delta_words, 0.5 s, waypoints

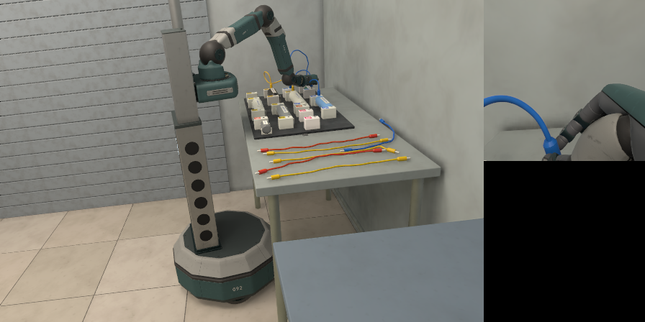R 356 479 2172, 18 53 83, 98 -18 -10, 3, tips 18 34 124, 16 58 125, 7 45 62. Base. Camera 1371, -4 39 92, 100 10 0

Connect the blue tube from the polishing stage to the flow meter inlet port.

R left 2 down 4 near 1 ccw 1 tipright 4 close 3t502528488i504474487m500500501 B500500500
